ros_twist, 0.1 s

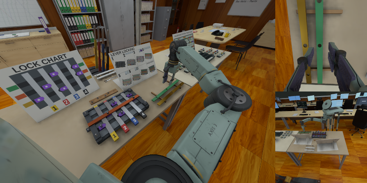R 825 79 98, -1 1 -100, 35 94 0, 35. Base. Camera 230 37 515, 65 32 -68, 44 -90 0

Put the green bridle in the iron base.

twist: {linear: {x: 0.011, y: -0.008, z: -0.116}, angular: {x: 0.00, y: 0.00, z: 0.00}}
gripper: {position: 0.035}
cmd_vel: {linear: {x: 0.000, y: 0.000}, angular: {z: 0.00}}
